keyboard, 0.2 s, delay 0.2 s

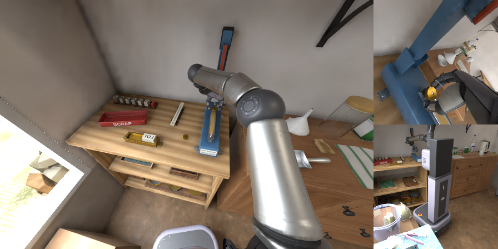R 135 384 488, 0 100 0, 100 0 1, 33, tips 13 17 104, 20 63 105, 5 62 105, -9 34 55. Base. Head -7 46. Camera 1283, 0 72 70, 100 0 0

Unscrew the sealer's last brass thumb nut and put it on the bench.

> x3 thumb 0 5 0 index 0 -5 0 middle 0 -5 0
